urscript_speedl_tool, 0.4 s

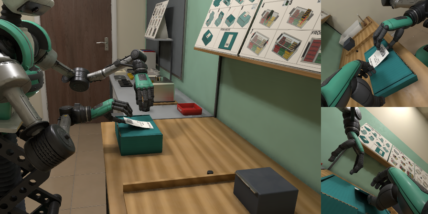R -123 343 1029, 81 54 21, 54 -84 7, 23, tips 15 27 124, 21 66 126, 4 66 125, -12 66 122, -27 68 109. L -80 330 1163, 0 100 3, -28 -3 96, 66, tips 15 -6 125, 21 -87 125, 4 -87 125, -13 -88 121, -28 -90 109. Base. Camera 459, 1 28 96, 100 -3 0

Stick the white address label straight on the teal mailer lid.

speedl(in_tool([0.000, -0.008, 0.002, 0.00, 0.00, 0.00]), a=5) # right
rq_move(192) # right
set_thumb([0.000, 0.000, 0.000]) # right
set_index([0.000, 0.000, 0.000]) # right
set_middle([0.000, 0.000, 0.000]) # right
set_ring([0.000, 0.000, 0.000]) # right
set_little([0.000, 0.000, 0.000]) # right
speedl(in_tool([0.004, -0.002, 0.001, 0.00, 0.00, 0.00]), a=5) # left
rq_move(80) # left
set_thumb([0.000, 0.000, 0.000]) # left
set_index([0.000, 0.000, 0.000]) # left
set_middle([0.000, 0.000, 0.000]) # left
set_ring([0.000, 0.000, 0.000]) # left
set_little([0.000, 0.000, 0.000]) # left
set_base([0.000, 0.000, 0.000])
